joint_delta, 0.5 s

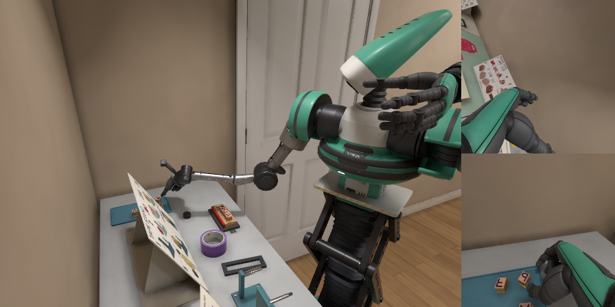R joints 14 20 42 75 -37 -68 113, 340 -740 69, 41 -47 -78, -75 -66 0, 21, tips 15 22 124, 15 72 125, 6 43 74, -10 40 66, -21 39 59. L joints 74 62 -25 135 -119 74 -40, 426 130 634, 54 -84 -9, -82 -55 18, 96, tips 15 12 123, 21 -106 124, 4 -106 125, -13 -107 122, -28 -104 102. Torso joints 355. Base. Camera 929 277 718, -66 -65 -38, -70 72 -1

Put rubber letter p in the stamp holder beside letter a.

R573557480317472570566500t500500500i500500500m500500500r500500500l500500500 L499501501500501500500500 B500500500
